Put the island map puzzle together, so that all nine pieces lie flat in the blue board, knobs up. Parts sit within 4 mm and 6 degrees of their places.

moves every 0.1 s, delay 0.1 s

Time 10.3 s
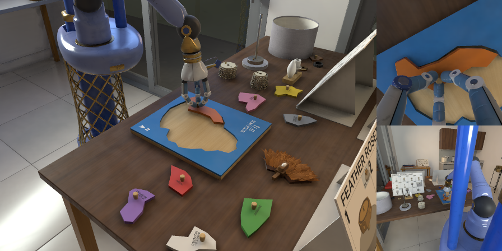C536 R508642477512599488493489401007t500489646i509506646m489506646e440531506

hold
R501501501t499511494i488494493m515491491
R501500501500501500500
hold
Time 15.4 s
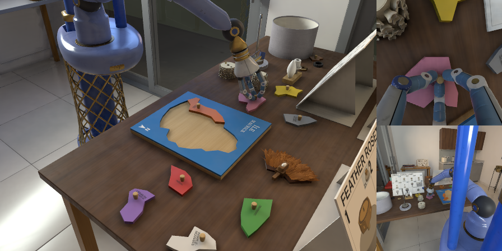C536 R562647498538591484509479403011t500488646i512507647m489507647e467550520

R500493499t500510495i484491491m516490491
R500483500
R499475500t500506497i490495495m511495495
R499473500m511495494
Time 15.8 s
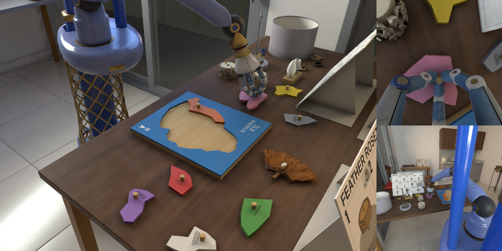C536 R562642498538591484509479403008t500488646i510506646m490505646e467548520

R500476501m512495494
R500486501t500507497i490496495
R500495500
hold
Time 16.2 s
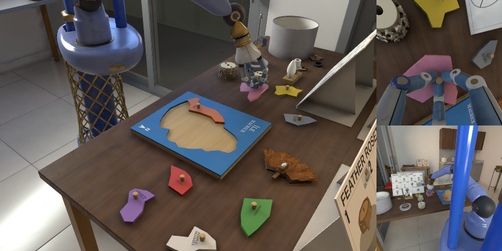C536 R561634498538591484509479403008t500488646i511506646m489505647e465543521

hold
R493495496500499501500
R485492490500498503500
R473493482500497504500
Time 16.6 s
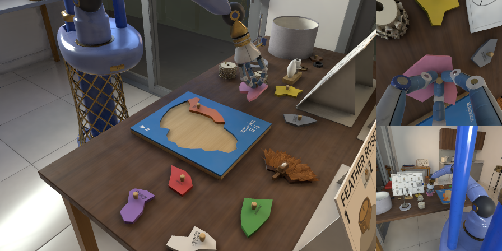C536 R560633497537591484510479403008t500488646i510506646m489506647e464542520

R463497476500497506500e476489481
R457498472500497506500i490495495m513494493
R456500471501497505500t500508496i489494494m515493492
R456500471501497505500t500510495i487493493m516492490
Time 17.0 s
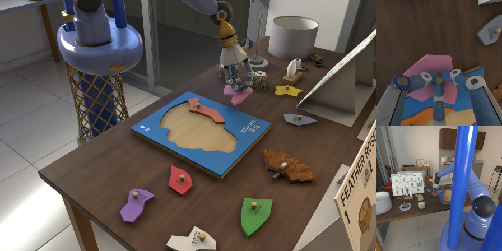C536 R544632487531594485516479403008t500488646i510506646m489506647e454537513

R456500471500497505500i486493492m517492490
R456499471500498504500
R456500471500498503500
R456500471500498503500e470495486
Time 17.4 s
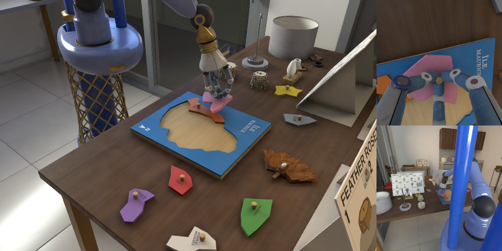C536 R525632474526596486520481404008t500488646i510506646m490505647e442533507

R456500471500499503500t500508496i488494494m514493492e469496486
R456499472500499503500t500506497i491496495m512494493e470496488
R456500472
R459505473500499502500
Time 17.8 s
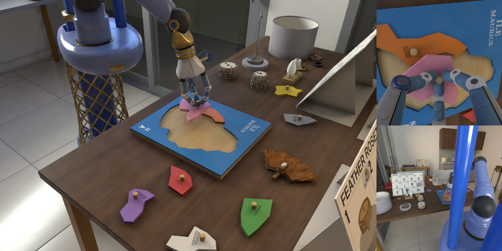C536 R505632462523596487523481405008t500488646i511506646m490505647e429530501

R463510476500499502500
R477513484
R490512493500500501500
R498508499
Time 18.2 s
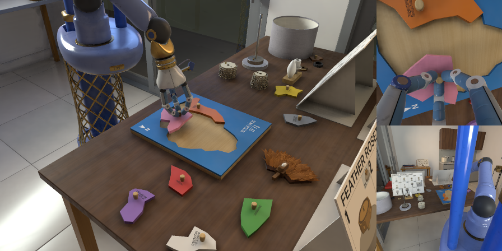C536 R492636454522597487525482405008t500488646i511506646m490505647e420531497

hold
hold
hold
R500502500500500501500
R500504501501500502500
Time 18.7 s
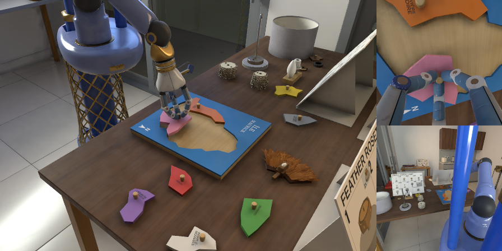C536 R492638454521597487525482405008t500488646i511506646m490505647e421532497

R500505501
R500506500
R500505500
R500504500
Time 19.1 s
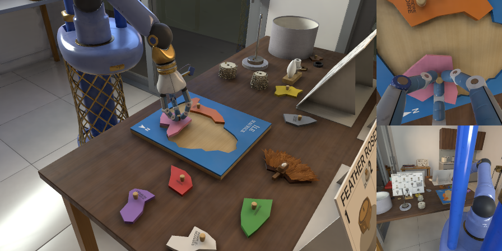C536 R492640454519597488525483405008t500488646i511506646m490505647e422534496

R500504500
R500504500
R499503500
R498502500
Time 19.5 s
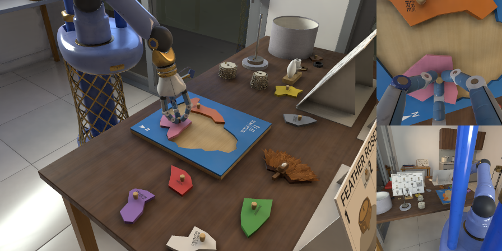C536 R492642454519597488525483405008t500488646i511506646m490505647e422535496

R498501499
R499501499
hold
hold
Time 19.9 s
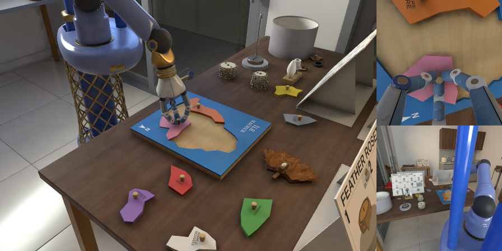C536 R492643454519597488525483405009t500488646i511507646m489506647e422535496

Rt500505498i493497497m510496495
R500499500t500502499i498499499m503499498
Rt500499500i501500500m499500500
R500499500t500499500i501501500m499501500
Rt500498500i501501500m499501500
R499499500t500498500i502501500m498501500
Rt500495500i504503500m495503500
Ri504502500
Rt500496500
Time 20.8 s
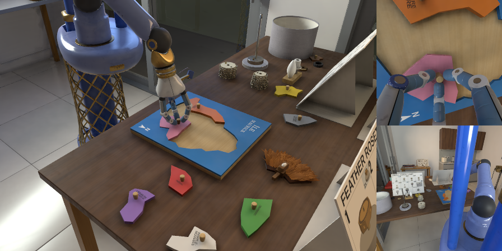C536 R492642454519597488525483405017t500483646i515509646m486508647e422535496

hold
R500498500
R500492500e498494499
R500484500e498486498
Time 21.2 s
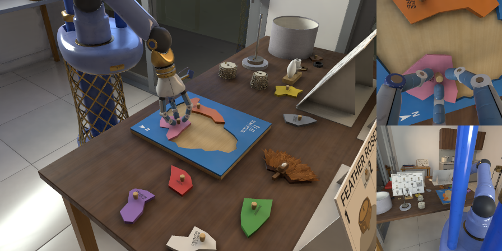C536 R492642454519597488525483405023t500481646i517509646m483509647e422535496

R500477500e499479499
R500474500e499476501
R500475500e499477501
R500478501e500479500
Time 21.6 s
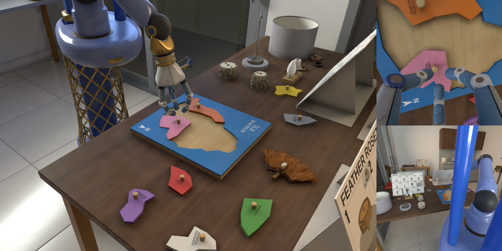C536 R492632454519597488525483405023t500481646i517509646m483509647e421527496

R500483500e501481499
R500491500e502488498
hold
hold
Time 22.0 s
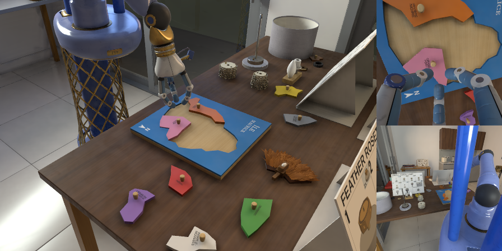C536 R492626454519597488525483405023t500481646i517509646m483509647e421519495

hold
hold
R499500501500496498500
R497502502500491495500
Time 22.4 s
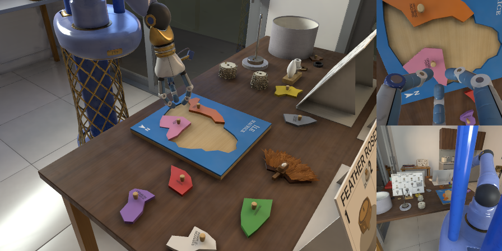C536 R492626454520597488526483405023t500481646i517509646m483509647e422519495

R493505504501486493500
R491507505502482492500
R488509507503480491500
R486511509503481491500
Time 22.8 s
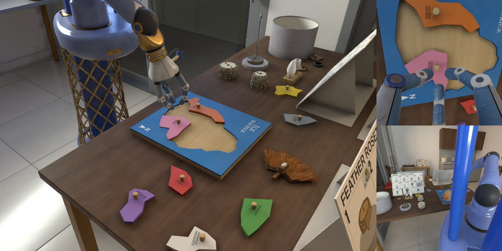C536 R489629456531595496544481412023t500481646i517509646m483510647e412522492

R487511509503485492500
R489509508502489494500
R493506506502493497500
hold
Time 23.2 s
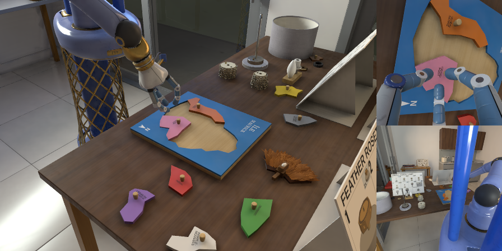C536 R484633460540591506560479422023t500481646i517509646m483510647e399531487

hold
hold
hold
B502499504
B507498511
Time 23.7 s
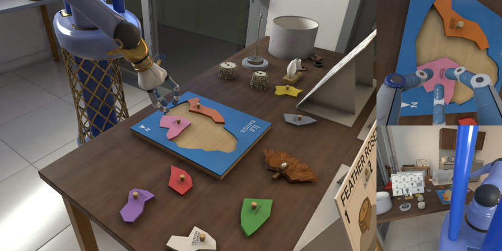C536 R484633460540591507560480423023t500481646i517509646m483510647e397532487

B512497518
B517496526
B521495533
B525494540
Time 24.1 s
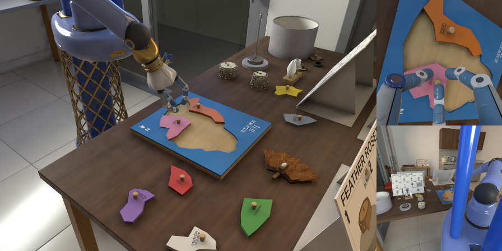C536 R493633461540591510565480427023t500481646i517509646m483510647e403532482

B529493547
B533492553
B537491558
B539491561
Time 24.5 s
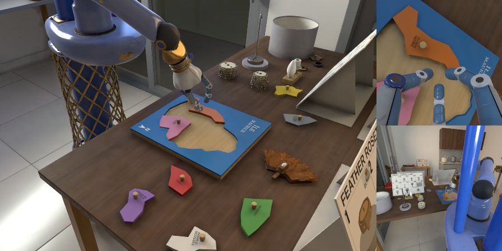C536 R512633463538591516575480437023t500481646i517509646m483510647e420532472

B542490566
B543490569
B544490570
B545490571
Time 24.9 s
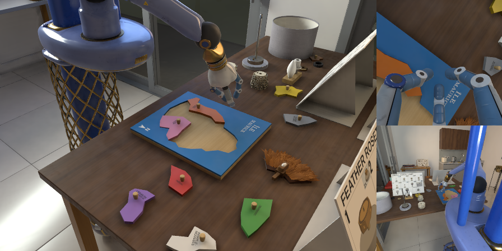C536 R538633471534591523586480453023t500481646i517509646m483510647e445532462

B546490571
B545490570
B544490569
B542491566
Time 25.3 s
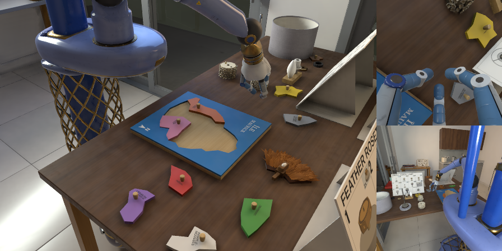C536 R564633484528591529594480472023t500481646i517509646m483510647e474532456

B540491563
B537491558
B534492554
B530493548
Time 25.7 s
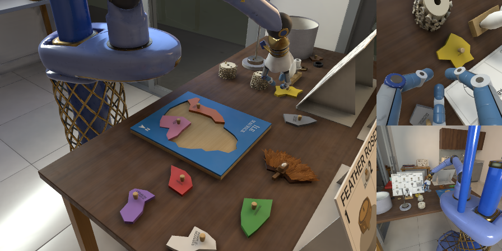C536 R583633500523591534597480490023t500481646i517509646m483510647e501532456

B526494541
B522494535
B517495528
B512497520
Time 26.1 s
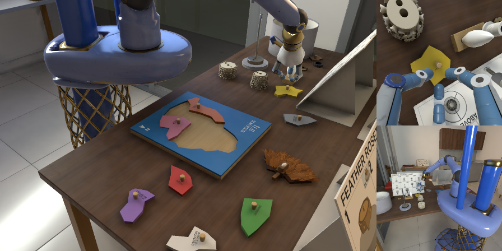C536 R594633512518591536598480501023t500481646i517509646m483510647e519532459

B508498512
hold
hold
hold
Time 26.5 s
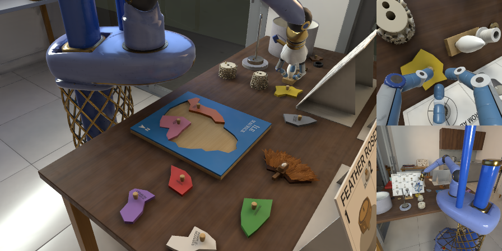C536 R597633515517591537598480504023t500481646i517509646m483510647e525532460

hold
hold
hold
R500500500
R500504500
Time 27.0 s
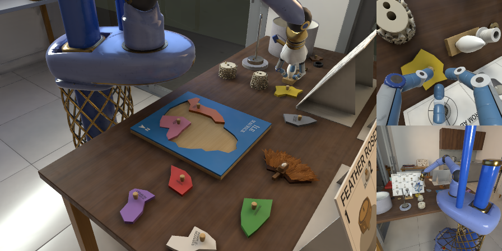C536 R597633515517591537598480504023t500481646i517509646m483510647e525532460

R499510501500499500500
R499515501
R500517501
R500515500
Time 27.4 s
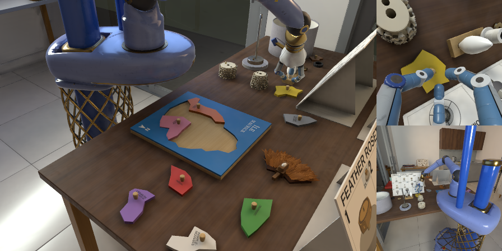C536 R596637516517591537598480505023t500481646i517509646m483510647e526534460

R500513500
R500512500
R500512500t500502500i498499500m504498499
R500511500t500504500i496498500m506497499
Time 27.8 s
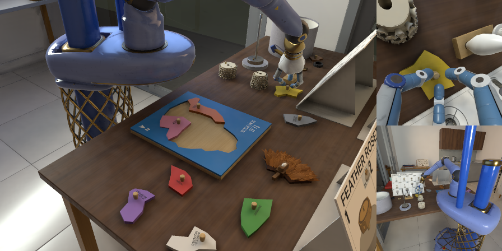C536 R596643516517591537598480505023t500481646i517509646m483510647e528538461

R500508500
R500505500t500504500i496498500m504498500
Rt500504500i496498500m504498500
R500501500t500504500i496498500m504498500
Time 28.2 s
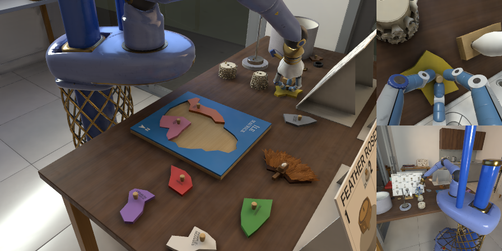C536 R596647516517591537598480505014t500485646i513508647m488507646e529541461

Rt500504501i499500500m499500500
R500502500t500503499i494497497m505497497
R500501500t500506496i489493493m511493493
R500498500t500509494i484490490m516490490
R500493500
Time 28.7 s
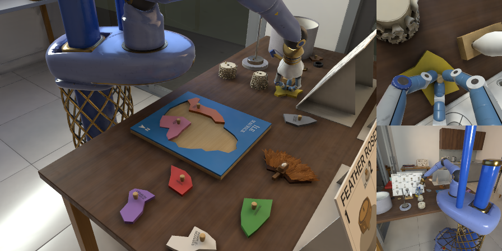C536 R596647516517591537598480505009t500488646i512507647m490506646e529541461

R500483501i485492491m514492491
R500476501
R500474500i486493492
R500476499e492488496
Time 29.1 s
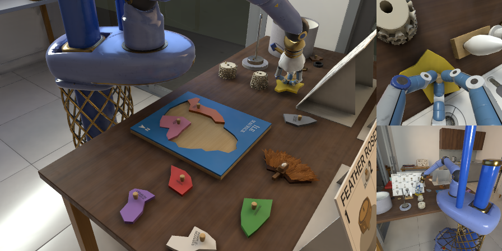C536 R596639516517591537598480505008t500488646i511506646m490505646e527536461

R500485500
hold
hold
hold
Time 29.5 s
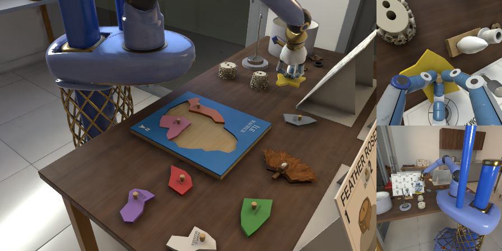C536 R597634516517591537598480505008t500488646i511506646m490505646e525533460

R498496496500504500500
R497492491500509500500
R493493484499516500500
R489498480499522501500
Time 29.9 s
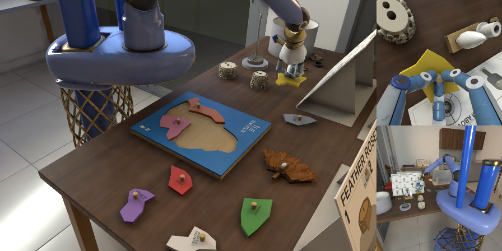C536 R596632513521591535598480496008t500488646i511506646m490505646e524530460

R486500480499525501500
R484500481499526501500
R481500482499526501500
R479500484499526501500
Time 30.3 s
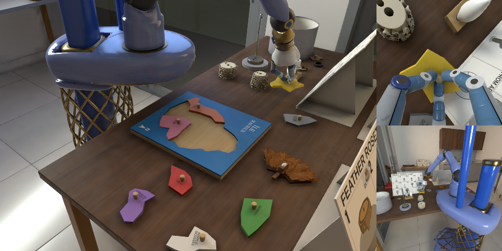C536 R590632504531592525590480461008t500488646i511506646m490505646e520516466

R477500485498526501500
R476500487498526502500
R475499488499526502500t500510495i487492492m514494492
R473500489499526501500
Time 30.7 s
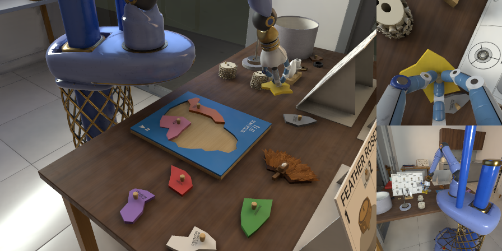C536 R580632498536593510569481430008t500488646i510506646m490505646e519504483

R471500490499526501500
R471500490499526502500
R470500489499526502500
R470500489499526502500
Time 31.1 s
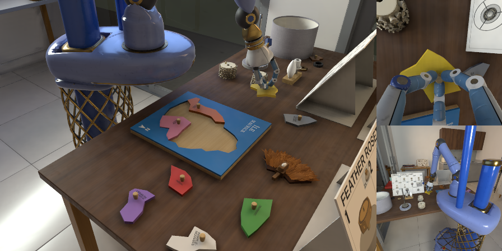C536 R568632492536593496537482409008t500488646i511506646m491506646e518497499

R469501489500526502500
R469501488500526502500
R469501485500526503500
R470501483500526503500
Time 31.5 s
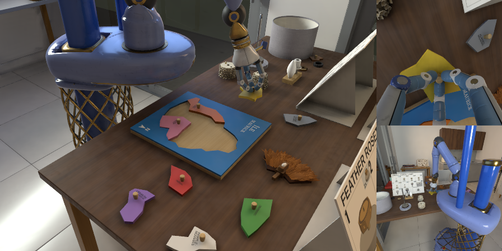C536 R554632487531594483500483402008t500488646i511506646m491506646e517495509

R470501479500526502500
R469501475500526502500
R470501470500526502500
R471500466500526501500
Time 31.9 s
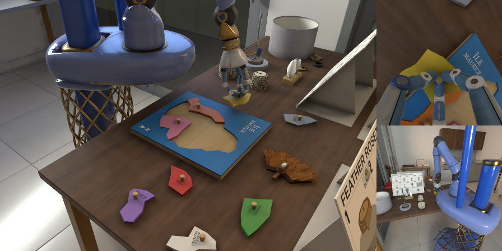C536 R541632477520594474463483409008t500488646i511506646m491506646e516494511

R471500462501526501500
R470500459501526501500
R470500457501525501500
R469500457501525501500t500510494m513492492
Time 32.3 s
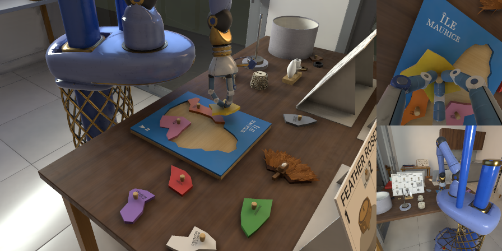C536 R528632460509595470431484430008t500488646i511506646m491506646e515494502

R468500458501525501500
R467500460500526501500
R468500463500525501500
R469500467501525500500
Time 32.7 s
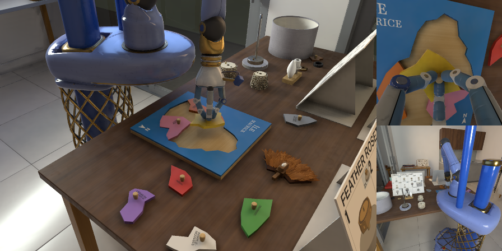C536 R514632442496595470410484460008t500488645i511506646m490505646e513495490

R470505473501525500500
R474510479500523500500
R484513489500514500500
R494512496500505500500
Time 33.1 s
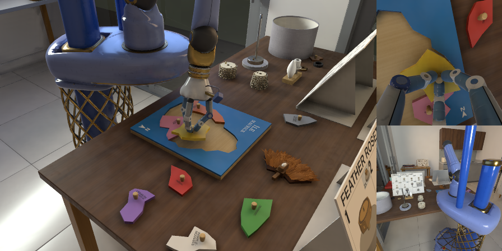C536 R502635432487596475401485493008t500488645i510506646m490505646e513499480

R499508500
hold
R500500501500500500500
hold
hold
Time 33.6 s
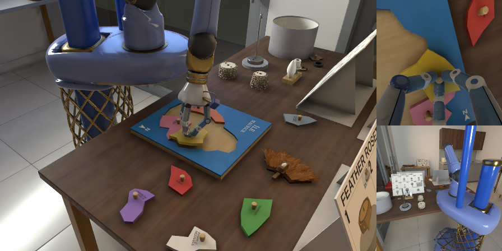C536 R501638432486596475401485495008t500488645i510506646m490505646e514502476

R500501500502500499500
R499502500504500498500
R499502499
R500502500501500499500
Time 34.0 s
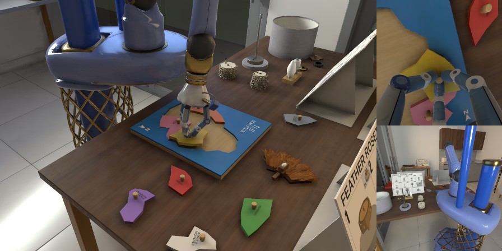C536 R501639432488597478401487494008t500488645i510506646m490505646e512502474

R500503501
R499504500
R500504500
R500504500
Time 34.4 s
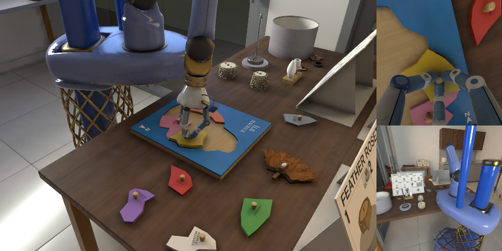C536 R501640432488597479401487494008t500488645i510506646m490505646e511502472

R499504500500501500500
R498504499
R498502499
R498501500
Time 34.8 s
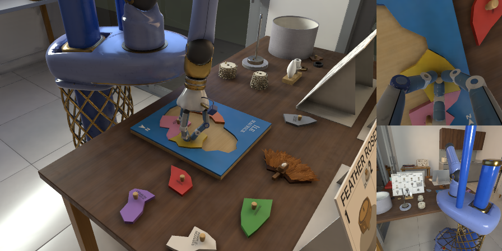C536 R500642432488597479401487495008t500488645i510506646m490505646e511504470

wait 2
Rt500508496i491494495m510495494
R500499500t500503499i497498499m504498499
Rt500499500i501500500m499500500
R500499500t500499500i501501500m499501500
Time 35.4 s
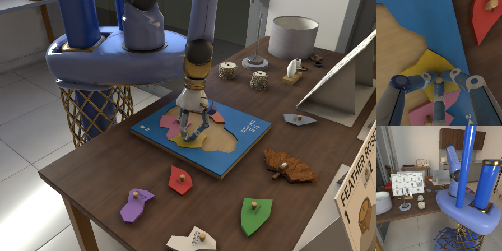C536 R500642432488597479401487495009t500487646i511506646m490505646e511504470

Rt500498499i501501499m498501499
Rt500498499i502501499
Rt500496500i503502500m497502500
Rt500497500
R500498500t500498501i503502501m496503501
R500493500t500499501m496502501
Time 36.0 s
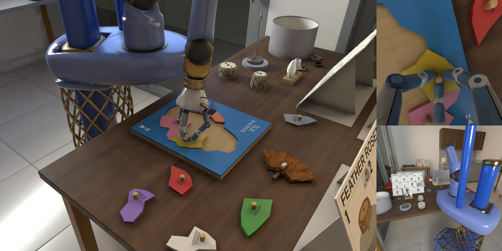C536 R500642432488597479401487495017t500482645i514508646m487507646e511504470

R499488499t500499501m497502500
R496482494i501501500m498501500
R491479486499500501500t500499500i501501500
R483484472498500501500
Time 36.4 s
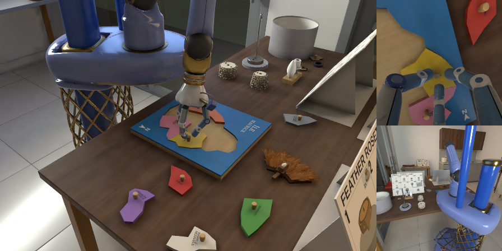C536 R499637431488597479401487495022t500481646i516509646m483509646e509500473

R476492461497499501500
R473498455496499502500
R472500454496499502500
R472500454496500502500e481509473
